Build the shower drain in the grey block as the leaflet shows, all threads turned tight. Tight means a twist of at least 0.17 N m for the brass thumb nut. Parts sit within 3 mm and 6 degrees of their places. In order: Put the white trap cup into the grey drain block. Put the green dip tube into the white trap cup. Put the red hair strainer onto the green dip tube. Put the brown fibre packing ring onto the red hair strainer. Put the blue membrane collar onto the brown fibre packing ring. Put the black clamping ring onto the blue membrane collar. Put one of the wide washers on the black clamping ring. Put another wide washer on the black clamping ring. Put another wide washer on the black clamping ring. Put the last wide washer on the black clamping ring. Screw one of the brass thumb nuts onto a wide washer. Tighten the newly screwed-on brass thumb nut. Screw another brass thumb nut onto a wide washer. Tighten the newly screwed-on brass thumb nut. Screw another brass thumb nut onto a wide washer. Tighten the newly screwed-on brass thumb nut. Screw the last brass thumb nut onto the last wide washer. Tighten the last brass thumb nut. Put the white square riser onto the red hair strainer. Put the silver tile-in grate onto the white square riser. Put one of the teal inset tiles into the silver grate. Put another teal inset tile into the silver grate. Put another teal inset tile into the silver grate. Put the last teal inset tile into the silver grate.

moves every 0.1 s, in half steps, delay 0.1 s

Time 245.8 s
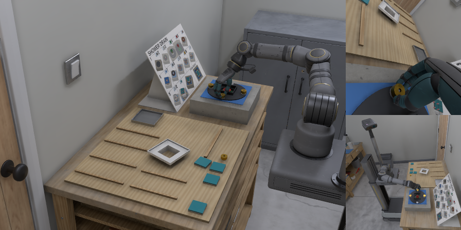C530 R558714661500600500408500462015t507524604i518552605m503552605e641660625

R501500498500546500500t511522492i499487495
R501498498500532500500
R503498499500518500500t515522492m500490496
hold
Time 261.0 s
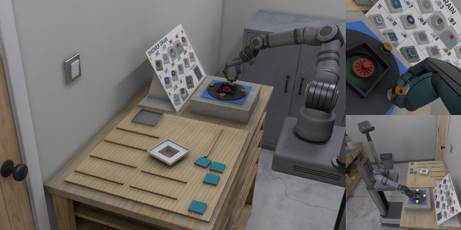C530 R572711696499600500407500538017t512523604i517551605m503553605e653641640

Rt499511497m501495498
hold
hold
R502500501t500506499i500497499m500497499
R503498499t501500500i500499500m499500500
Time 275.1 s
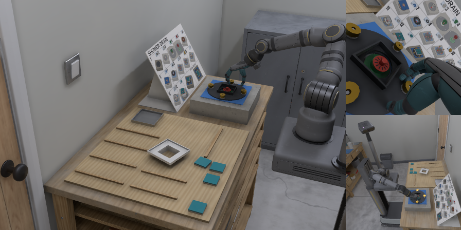C530 R576713691500600500407500536049t512510604i518568605m507575606e658639637

R504500567m495490499
R478502552i497495500m498489499
R467502527i497492500m500497500
R475500509i499498500m500501500
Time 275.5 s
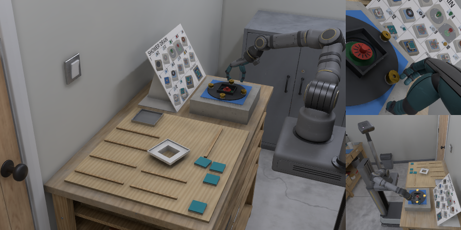C530 R576713701500600500407500537046t512510604i518569605m503567605e656645641

hold
Rm500502500
hold
hold
hold
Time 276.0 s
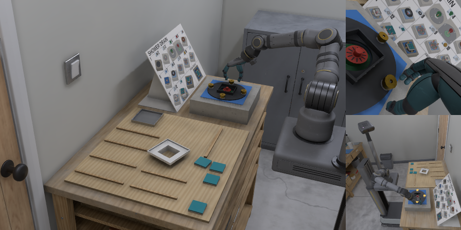C530 R574714701500600500407500537046t512510604i517568605m503569605e654645642

R494500489t500505500i500495500m500495500
R490500478
R487500473t500505500i501495500m500495500e505490493
R489500476500492500500t500504500i501495500m500495500
R492498484500454500500t500504500i500495500m500495500
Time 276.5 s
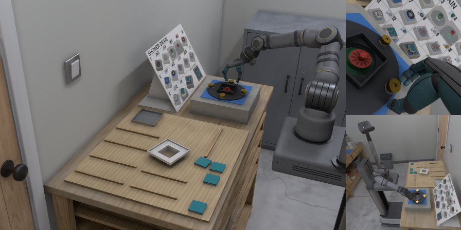C530 R573714699500600500407500537037t513514604i517563605m503564605e654644641

R495500491500412500500t500504500i500495500m500495500
R498500499500380500500t500504500i500495500m500495500
R499500502497368501500t500504500i500495500m500495500
R498502499497368501500t500504500i500494500m500495500
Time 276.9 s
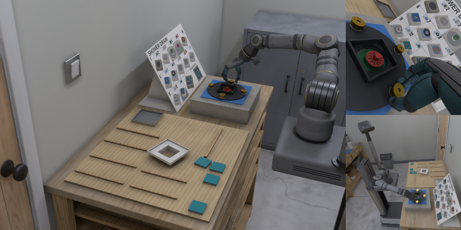C530 R572713697501600500400501497027t513519604i518558605m503558605e654655647

R499502497500374500500t500504500i500494500m500495500
R500500496500408500500t500504500i500499499m500495500
R504500495500450500500t500499500i500500499m500495500
Rt499500500m500497500
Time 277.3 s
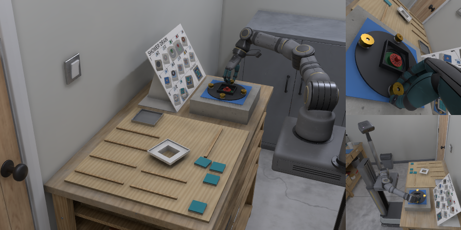C530 R572714697500600500427500431020t513521605i518555606m503552605e633666652

Rt500509498i500492499m500498499
R502500501501512498500t501519495i499486497m501495498
R502500501501528498500t502526491i499483494m501492496
R503498499500540500500t502524491e563488500
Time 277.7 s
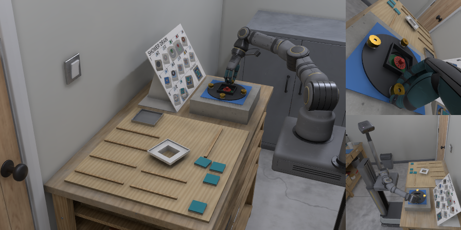C530 R572714696500600500432500427018t513522605i518553606m503552606e630667652

R501498498500546500500
R500498500500548500500m500491495
R500498500500548500500t505522492
R500498500500548500500
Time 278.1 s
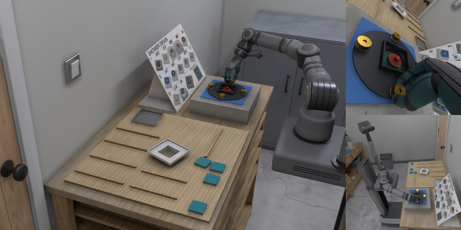C530 R572714696500600500416500446016t510523604i518551605m503553606e641665652

R500498500500548500500
R498498499500548500500t509522492e545480486
R498498499499546502500
R499498502499534502500
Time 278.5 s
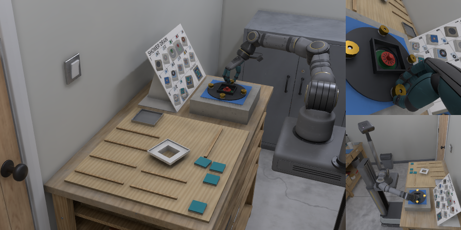C530 R572714696501600499404500471015t508524604i519551605m502553605e649661650

R499498502502520501500t511522492i498487495m502489496
hold
R499498502500504500500t512522492
hold
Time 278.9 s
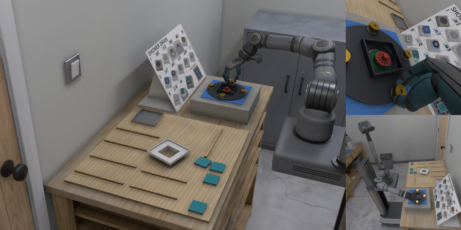C530 R572714696500600500401500485016t508524604i519550605m504554606e653659648

Rt513523492m500488495
hold
hold
R499498502t508514496i498492497m500493497
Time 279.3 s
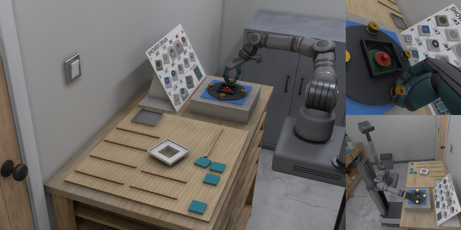C530 R572714696500600499401500486016t509524604i519550605m503553606e653659648

R499496502t501502500i500498500m500499500
Rt499499500i500501500m501501500
R499496502t499499500i500501500m501502500
Rt500498500i500502500m501502500
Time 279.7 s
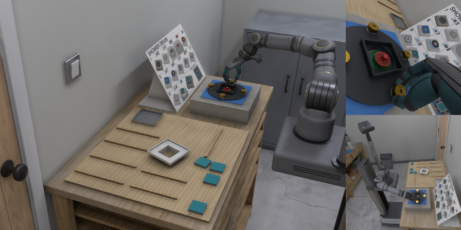C530 R572713696500600499401500486019t509522604i519552605m503555606e653659648

Rt500498500i500502500m500502500
Rt501494499i499508499m500506499
Rt503496500i499509499
hold
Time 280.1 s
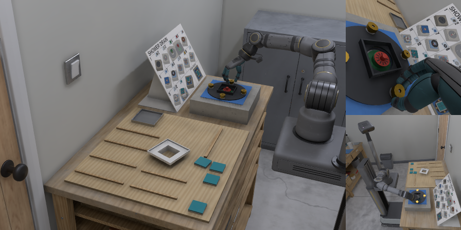C530 R572713696500600499401500486028t509519604i519557605m504559606e653658648

R498498499t503499501
R498496499t502494500i499506500m500506500
R498490499t501488500i499511501m500511500
R498484499t500484500i499515501m500516500
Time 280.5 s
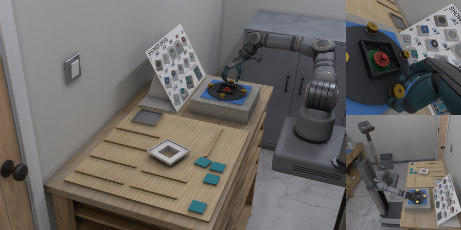C530 R572713696500600499401500486038t512514604i518565605m504565605e653658648

R498476499t500482500i500517500m500518500
R496464494500498500500t500482499i500514500m500518500
R491454485i500510499
R477456462500494500500i500506499
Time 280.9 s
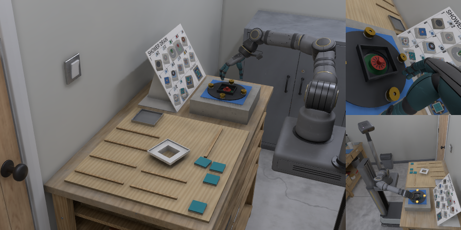C530 R572708695500600499401500486081t512493604i518585605m504586606e653656648

R460466435500490500500
R443484409500486500500
R435500392500484500500e494478493
R429510384500484500500e489482495
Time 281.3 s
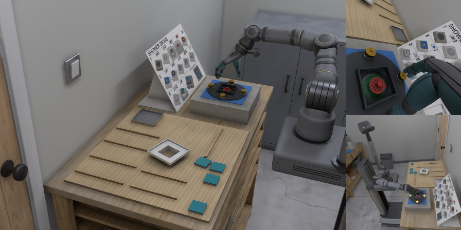C530 R565703684500600500402500480081t512489603i518589604m504590605e653651646

R428514381500482500500e478486500
R428514381500480500500e469486502
R427514380500478500500e462488503
R428516383500478500500
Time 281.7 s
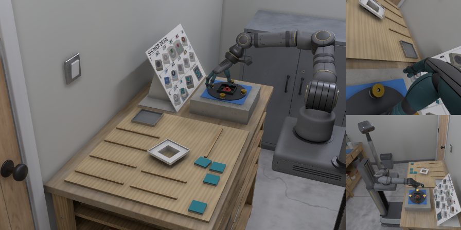C530 R553705663500600500405500469081t512489603i518589604m504590605e649648645

R428516383500478500500
R428516383498478499500
R428514381497476501500
R428514381499476502500
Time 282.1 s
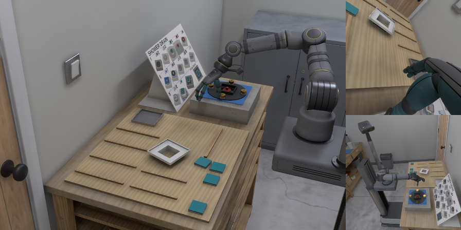C530 R541708643501600500410501457081t512489603i518589604m504590605e640646646

R428514381499476502500
R428516383500478500500e414506494
R428516383500478500500
R429516384500478500500
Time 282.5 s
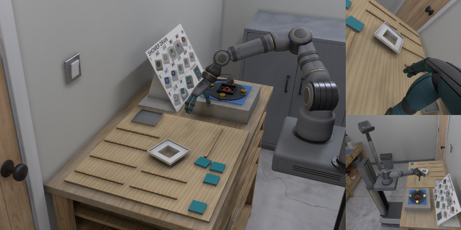C530 R528711622501600500417500444081t512489603i518589604m504590605e626645645

R429514384499478502500
R430514382499480502500
R428514381499480502500
R428514381500482500500
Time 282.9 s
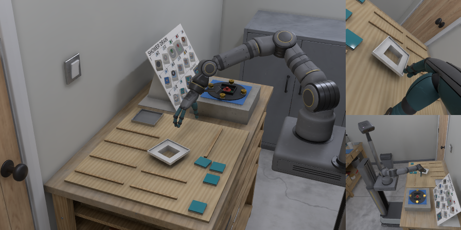C530 R516714601500600500425500434081t512489603i518589604m504590605e610647641

R429516384500482500500e405532447
R435518392499486502500
R443522404499488502500
R460524431
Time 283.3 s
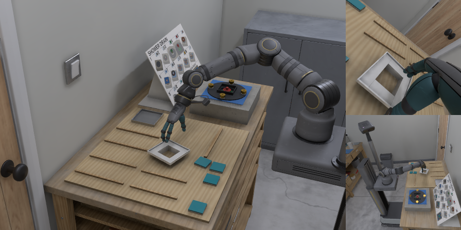C530 R504717581501600499432500427081t512489603i518589604m504590605e593652632

R475524457
R488518482499498502500
hold
hold
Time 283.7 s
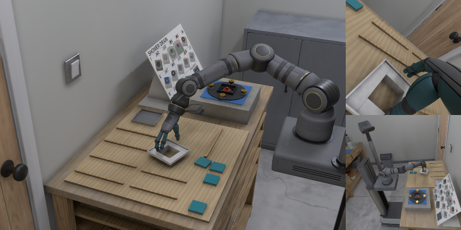C530 R500721574500600499434500425081t512489603i518589604m504590605e585656625

hold
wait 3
R501496503
hold
hold
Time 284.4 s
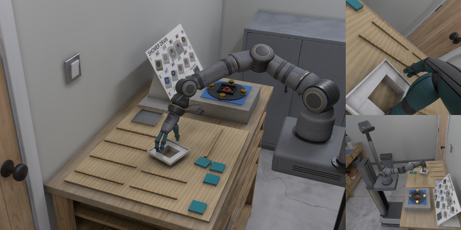C530 R500721574500600499434499425081t512489603i518589604m504590605e585656625

hold
R502500501
Rt500498499i500504498m500501499
Rt500491496i500511494m500507496
Rt500484491i500518489m500514492
Rt500483488i500518488m500514491
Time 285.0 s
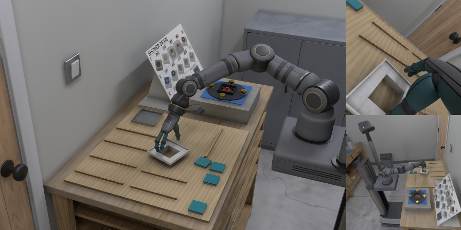C530 R500721574500600499434499425081t512487602i518591603m504591604e586656626

Rt500487489i500514489m500515489
Ri500510491
Ri500507493
Ri501505495
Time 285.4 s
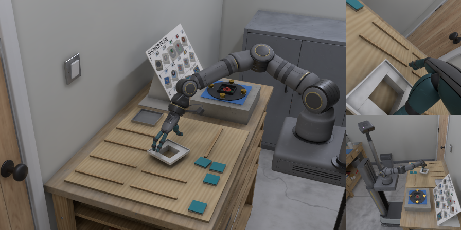C530 R500721574500600499434499425081t513469590i517609593m504610592e586656626

Ri501503496
Ri500502496
hold
Ri500501497
Rt500501501i500497501m500498501
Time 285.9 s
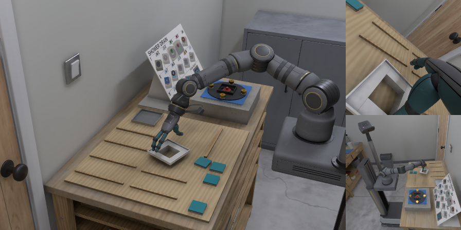C530 R500721574500600499434499425081t512469589i518611590m504611591e586656626

R500504500t500502501i500495503
R502512501t500501500i500498501m500499500
R502524501t500502502i500499501m500499501
R501534503t500508506i500495503m500497502
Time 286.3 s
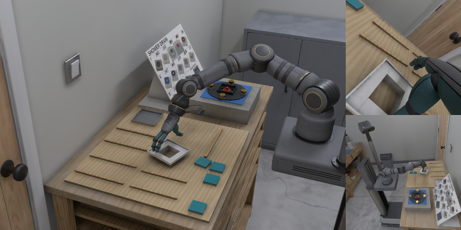C530 R500721574500600499434499425081t513470590i518608591m504609592e585656626

R501536503503500499500t500514509i500490506m500494503
R501532503t500499499i500501500m500501500
R500522500m500502500
Rt500492495
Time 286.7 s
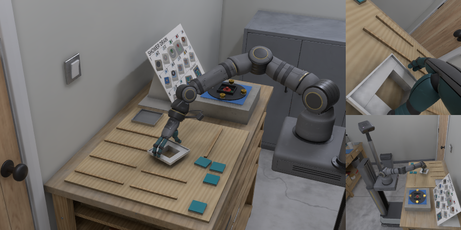C530 R500727574500600500434500425081t513479596i517602595m504606594e584659625

hold
hold
Rt500500501i500497501m500498501
Rt500504504i500493505m500494504
Ri500495504m500494504
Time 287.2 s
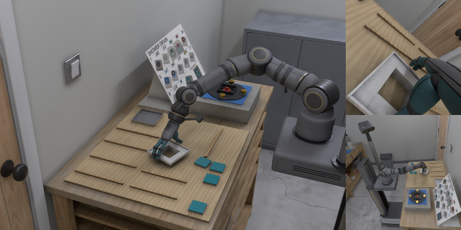C530 R500729574501600500434501425081t512471591i518607592m504608593e584659625

Rt500504503i500496503m500495504
Ri500495503m500495503
Rt500502501i500495503m500495503
Rt500499499i500501500m500495503
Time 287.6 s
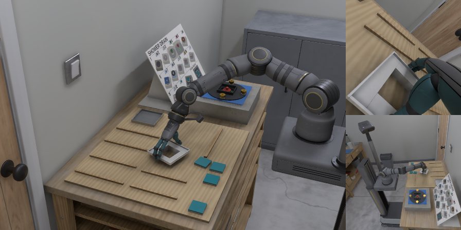C530 R500729574500600500434501425081t513475595i517601596m504602598e584659625

Rt500498498i500502499m500495503
Rt500504502i500497501m500499500
Rt500511506i500493503m500499499
Rt500517509i500489505m500497500
